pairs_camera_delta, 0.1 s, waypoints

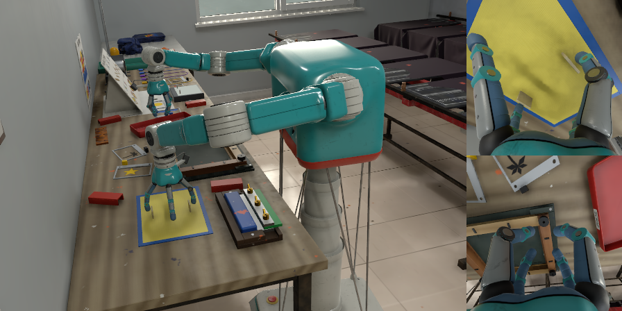R -279 -170 1700, 6 91 42, 64 -36 68, 43, tips 0 -28 123, 28 0 123, 0 29 123, -28 0 123. L -181 140 1272, 6 91 40, 97 -14 18, 117, tips 0 66 123, 94 0 110, 0 -65 123, -93 0 111. Base. Camera 672, -6 -91 -41

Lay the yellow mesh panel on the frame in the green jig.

R: position x=+0 y=+0 z=+0 grip=-1 thumb thumb_x=+0 thumb_y=+1 thumb_z=+0 index index_x=-1 index_y=+0 index_z=-1 middle middle_x=+0 middle_y=+0 middle_z=+0 ring ring_x=+0 ring_y=+0 ring_z=+0 | L: position x=+0 y=+6 z=+3 rotation rx=+0.2 ry=-0.4 rz=-0.5 grip=-7 thumb thumb_x=+0 thumb_y=-3 thumb_z=+0 index index_x=+2 index_y=+0 index_z=-2 middle middle_x=+0 middle_y=+5 middle_z=+0 ring ring_x=-3 ring_y=+0 ring_z=-3 | base forward=+0 left=+0 turn_left=-0.1
